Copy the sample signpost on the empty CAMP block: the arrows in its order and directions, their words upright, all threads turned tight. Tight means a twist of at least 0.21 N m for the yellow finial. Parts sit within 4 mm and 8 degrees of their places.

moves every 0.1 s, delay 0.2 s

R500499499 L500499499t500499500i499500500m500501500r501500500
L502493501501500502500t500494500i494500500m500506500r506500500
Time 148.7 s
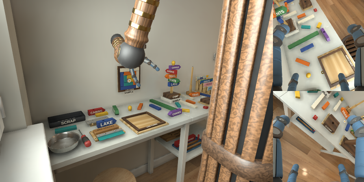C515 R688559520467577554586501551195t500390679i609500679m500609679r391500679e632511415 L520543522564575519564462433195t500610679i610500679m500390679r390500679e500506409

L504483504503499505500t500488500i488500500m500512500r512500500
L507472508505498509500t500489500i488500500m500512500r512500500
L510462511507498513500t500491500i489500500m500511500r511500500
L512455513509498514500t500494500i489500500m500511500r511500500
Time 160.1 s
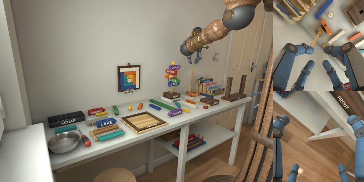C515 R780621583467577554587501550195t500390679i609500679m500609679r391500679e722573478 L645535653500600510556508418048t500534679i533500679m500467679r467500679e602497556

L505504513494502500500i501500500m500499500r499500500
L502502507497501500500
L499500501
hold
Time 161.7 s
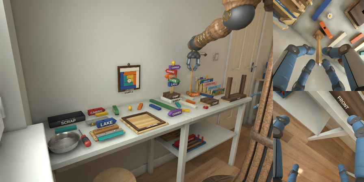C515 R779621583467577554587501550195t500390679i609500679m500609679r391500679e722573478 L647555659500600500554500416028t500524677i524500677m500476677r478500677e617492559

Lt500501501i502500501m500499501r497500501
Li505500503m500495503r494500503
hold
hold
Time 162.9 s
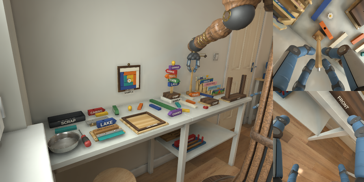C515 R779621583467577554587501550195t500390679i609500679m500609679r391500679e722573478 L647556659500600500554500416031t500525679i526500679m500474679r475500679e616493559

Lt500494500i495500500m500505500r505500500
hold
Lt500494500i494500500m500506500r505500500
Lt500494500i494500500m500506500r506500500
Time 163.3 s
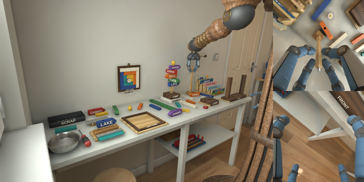C515 R780621583467577554587501550195t500390679i609500679m500609679r391500679e722573478 L647556659500600500554500416027t500523679i524500679m500476679r477500679e616493559

Lt500494500i494500500m500506500r505500500
Lt500494500i494500500m500506500r506500500
Lt500494499i494500499m500506499r506500499
Lt500494499i494500499m500507499r506500499
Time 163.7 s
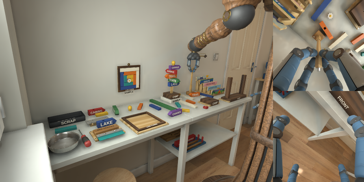C515 R779621583467577554587501550195t500390679i609500679m500609679r391500679e722573478 L647556659500600500554500416012t500515679i517500680m500483680r483500679e616493559

Lt500498499i498500499m500503499r502500499
Lt500496498i494500497m500507496r506500497
Lt500493495i490500494m500512493r510500494
Lt500491495i488500493m500514492r512500493
L500495498
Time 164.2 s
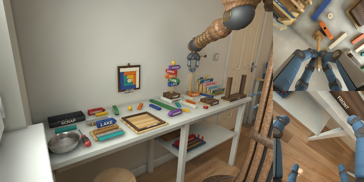C515 R779621583467577554587501550195t500390679i609500679m500609679r391500679e722573478 L647556659500600500554500416008t500513680i514500679m500485680r486500679e616493559

L500488498
L499483498
L499481498e499487503
L499479498
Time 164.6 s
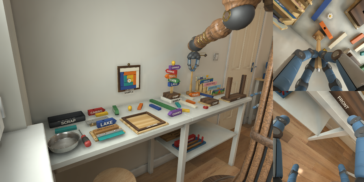C515 R780621583467577554587501550195t500390679i609500679m500609679r391500679e722573478 L648552659500600501554500416007t500512679i513500679m500486680r486500679e616492559

L499476498
L502476490
L506477476
L509483464
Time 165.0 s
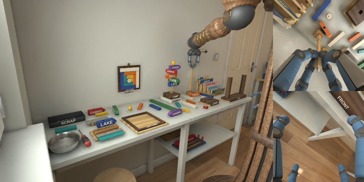C515 R780621583467577554587501550195t500390679i609500679m500609679r391500679e722573478 L648542658500600501554501416007t500512679i513500679m500486680r486500679e613489560

L511491456e478527489
L513497451e472521488
L515499448e469512489
L516499447e468504490
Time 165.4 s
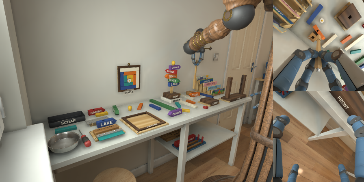C515 R779621583467577554586501550195t500390679i609500679m500609679r391500679e722573478 L652538643500600502554502416007t500512679i513500679m500486680r486500679e605498556

L516500445e469498492
L516500445e470492493
L516499445e471485495
L515500446498501499500e473479497
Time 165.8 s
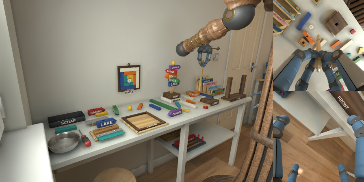C515 R779621583467577554587501550195t500390679i609500679m500609679r391500679e722573479 L660538618499600502554502416007t500512679i513500679m500486680r486500679e587501550

L514505449e476476498
L513509454e480474499
L510511465e487478500
L506510477e492484500
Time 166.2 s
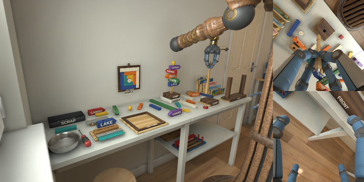C515 R779621583467577554587501550195t500390679i609500679m500609679r391500679e723573479 L666539599499600502554502416007t500512679i513500679m500486680r486500679e578494549

L502505488e496492500
L500501496
hold
hold
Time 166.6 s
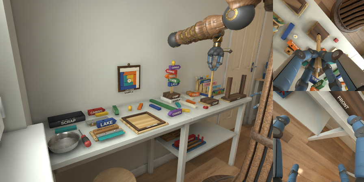C515 R779621583467577554587501550195t500390679i609500679m500609679r391500679e723573479 L668542591500600501554501416007t500512679i513500679m500486680r486500679e574486549

L501505499
L503511499
L502511499
L500507499500499500500
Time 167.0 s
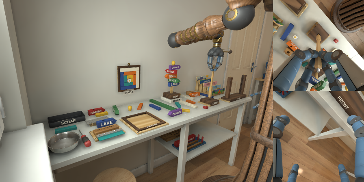C515 R779621583467577554587501550195t500390679i609500679m500609679r391500679e722573479 L669544591500600500554500416007t500512679i513500679m500486680r486500679e574487549

L499505498
L500505498500500500500
L500506498
L499509498
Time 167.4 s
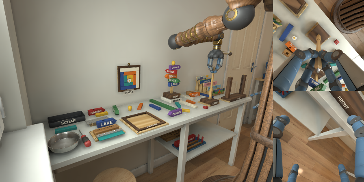C515 R779621583467577554587501550195t500390679i609500679m500609679r391500679e722573479 L669548591500600500554500416007t500512679i513500679m500486680r486500679e575490549

L499515499
L499518499
L499516498e500506498
L499511498
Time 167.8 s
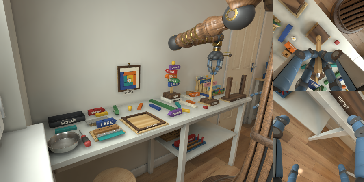C515 R780621583467577554587501550195t500390679i609500679m500609679r391500679e723573479 L669552591500600500554500416007t500512679i513500679m500486679r487500679e575491549

L500506498i490500494m500514492r510501494
L500504498
hold
hold
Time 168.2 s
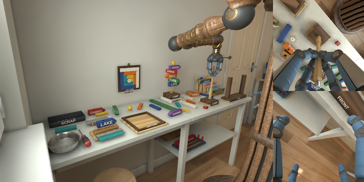C515 R780621583467577554587501550195t500390679i609500679m500609679r391500679e723573479 L669555591500600500554500416006t500512679i513500678m500486679r486500678e575493548

L499500498
L499498498
L498497499
L497497499
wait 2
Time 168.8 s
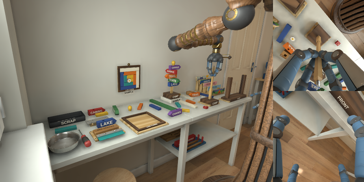C515 R779621583467577554587501550195t500390679i609500679m500609679r391500679e722573479 L669554591500600500554500416007t500512679i513500678m500486679r486500678e574493548

Lt500491494i490501495r510500495
L500499499
hold
hold
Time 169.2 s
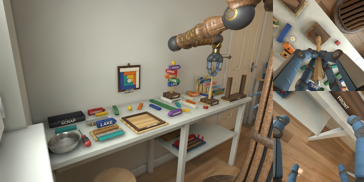C515 R779621583467577554587501550195t500390679i609500679m500609679r391500679e722573479 L669554591500600500554500416007t500513679i513500679m500486679r486500678e574493548

L499501499
L499504499
L500506499
L500509499
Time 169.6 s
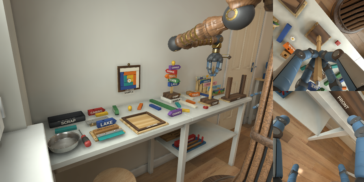C515 R779621583467577554587501550195t500390679i609500679m500609679r391500679e723573479 L669555591500600500554500416007t500513679i513501679m500486679r486500679e574493548

L499515498
L499518498
L499516498
L499512499e500503499
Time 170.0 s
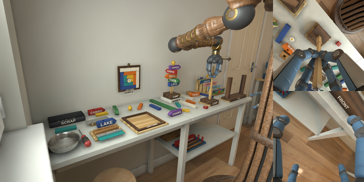C515 R780621583467577554587501550195t500390679i609500679m500609679r391500679e722573479 L669559591500600500554500416006t500512679i513501679m500486679r486500678e575495547

L500507499
L500504498
hold
Li491499495m500513493r510501495
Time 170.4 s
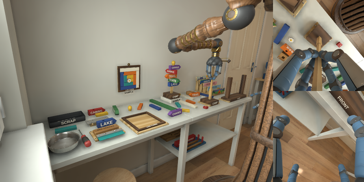C515 R779621583467577554587501550195t500390679i609500679m500609679r391500679e723573479 L669562592500600500554500416006t500512679i513501679m500486679r486500678e575496547

L499502499
L499499498
L499497498
L499497498501500500500
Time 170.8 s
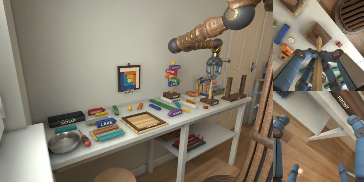C515 R779621583467577554587501550195t500390679i609500679m500609679r391500679e723573479 L669562591500600500554500416007t500512679i513501679m500486679r486500679e575496547

L499498497503500500500
hold
L499500497
hold
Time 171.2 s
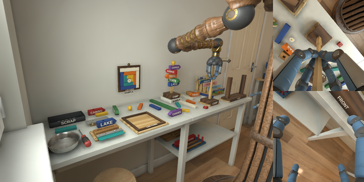C515 R779621583467577554587501550195t500390679i609500679m500609679r391500679e722573479 L669562591500600502554502416007t500512679i513501679m500486679r486500679e574496546

hold
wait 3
L498499499
L497499499
L498500499
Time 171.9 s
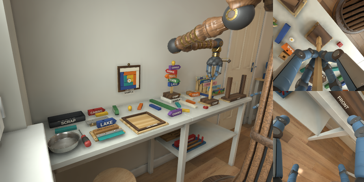C515 R780621583467577554587501550195t500390679i609500679m500609679r391500679e722573479 L668562591500600503554502416007t500512679i513501679m500486679r486500679e574497546

L499501499
hold
L499501499
L499501498
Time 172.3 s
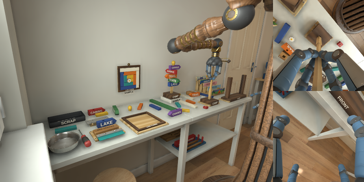C515 R779621583467577554587501550195t500390679i609500679m500609679r391500679e723573479 L668562591500600502554502416007t500512679i513501679m500486679r486500679e573497546

L499502498
L500502498
L500503498
L500504498
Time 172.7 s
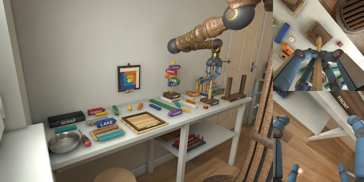C515 R779621583467577554587501550195t500390679i609500679m500609679r391500679e722573479 L668563591500600503554502416007t500512679i513501679m500486679r486500679e573497546

L500504498
L500504498
L499504499
L499504499
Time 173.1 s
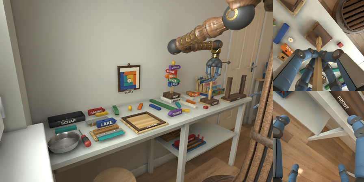C515 R779621583467577554587501550195t500390679i609500679m500609679r391500679e722573479 L668565591500600502554502416007t500512679i513501679m500486679r486500679e574499545

L500503499
L500503499
L499504499
L499504498
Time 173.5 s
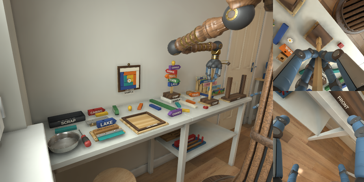C515 R779621583467577554587501550195t500390679i609500679m500609679r391500679e723573479 L668567591500600502554502416007t500512679i513501679m500486679r486500679e574500545

L499504498
L500504499e501498501
L500504499e501498501
hold
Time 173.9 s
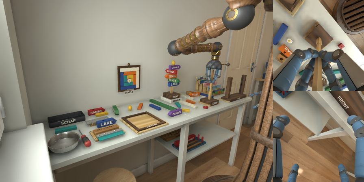C515 R779621583467577554587501550195t500390679i609500679m500609679r391500679e722573479 L668569591500600503554502416007t500512679i513501679m500486679r486500679e574501545

L499499499
L499499499
hold
Lt500492496m499514492r511502494
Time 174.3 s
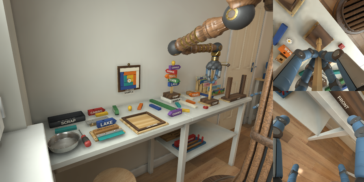C515 R779621583467577554587501550195t500390679i609500679m500609679r391500679e723573479 L668570591500600502554502416007t500512679i513501679m500486679r486500679e574500545

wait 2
Li492499496m500512493r510501495
Lt500496498i496499498m500506497r504500498
Lt500501500i501500500m500499500r499500500
hold
L499500498t500502500i502500500m500499500r498500500
Lt500502500i502500500m500498500r498500500
Lt500504500i504500500m500496500r496500500
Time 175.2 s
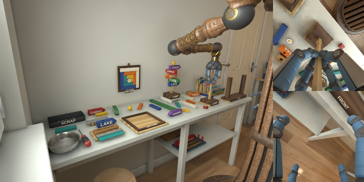C515 R779621583467577554587501550195t500390679i609500679m500609679r391500679e722573479 L668570591500600503554502416010t500514679i515501679m500484680r485500679e574500545

Lt500509500i509500500m500491500r491500500
Lt500514500i514500500m500487500r486500500
Lt500517500i517499500m500483500r483500500
Lt500517500i518499500m500483500r482500500
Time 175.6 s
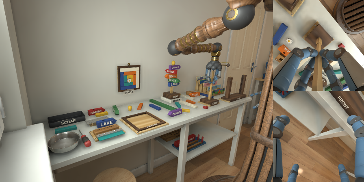C515 R779621583467577554587501550195t500390679i609500679m500609679r391500679e723573479 L668570591500600503554502416022t500521679i520501679m500479679r479500679e574500545

Lr488500500
Lm500493500
hold
hold
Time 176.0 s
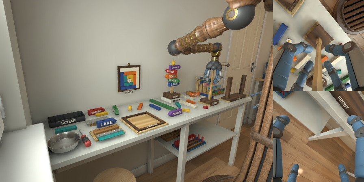C515 R779621583467577554587501550195t500390679i609500679m500609679r391500679e723573479 L668570591500600503554502416059t500540679i539500679m500462679r461500679e574500545

L500491499
L500480499
L500466498
L500454498e500476508
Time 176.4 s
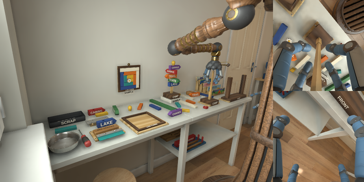C515 R779621583467577554587501550195t500390679i609500679m500609679r391500679e722573479 L668567591500600503554502416061t500541679i541500679m500460679r460500679e574499545

L499448498e500471509
L499446499e502471509
L492453494500501501500e494472504
L480465488501502502500e481466497
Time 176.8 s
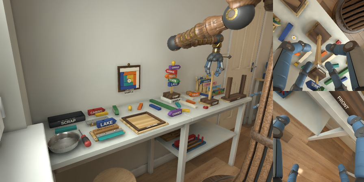C515 R780621583467577554587501550195t500390679i609500679m500609679r391500679e722573479 L668548591500600503554502416061t500541679i541500679m500460679r460500679e573487549

L467484482502503502500e468473487
L457502477502504502500e461491477
L452513474502505503500e459504471
L451514475502505503500e460505468
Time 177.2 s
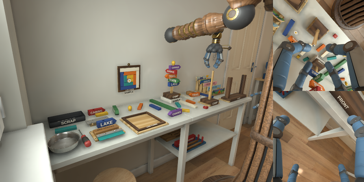C515 R780621583467577554586501550195t500390679i609500679m500609679r391500679e722573479 L660536587498600505552506415061t500541679i541500679m500460679r460500679e565478546

L452514474502505503500e461506465
L453513475502505503500e461504462
L453514474502505504500e464502461
L453514474501505504500e465502458
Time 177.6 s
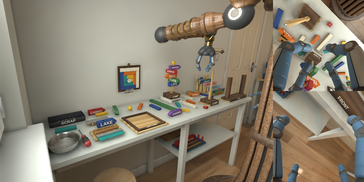C515 R779621583467577554586501550195t500390679i609500679m500609679r391500679e723573479 L639542576495599510545511411061t500541679i541500679m500460679r460500679e547480532

L453514475501505504500e467500456
L453513475502505504500e468499452
L453513475501505503500e470497449
L453513475501505503500e474497447
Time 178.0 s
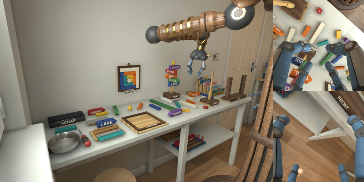C515 R779621583467577554586501550195t500390679i609500679m500609679r391500679e723573479 L618548566491599513537516408061t500541679i541500679m500460679r460500679e531480513

L453514475501505504500e476496445
L454514474500505504500e480493446
L454513475499505503500e484502442
L454513475499504503500
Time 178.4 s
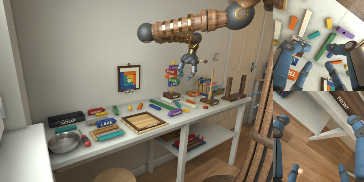C515 R779621583467577555586501550195t500390679i609500679m500609679r391500679e723573479 L597554555487598517528520406061t500541679i541500679m500460679r460500679e518479488

L453513475499504503500
L454513475498505503500
L454514476498505503500e496485450
L454513476498504503500e499484454
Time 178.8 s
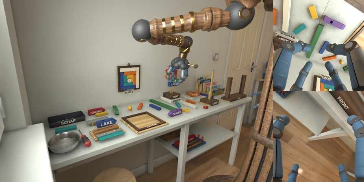C515 R779621583467577555586501550195t500390679i609500679m500609679r391500679e723573479 L573561543484597517519519404061t500541679i541500679m500460679r460500679e512478456

L454513476497504503500e501486458
L454513476497504503500e502484461
L454513476496504503500
L454512476495505503500
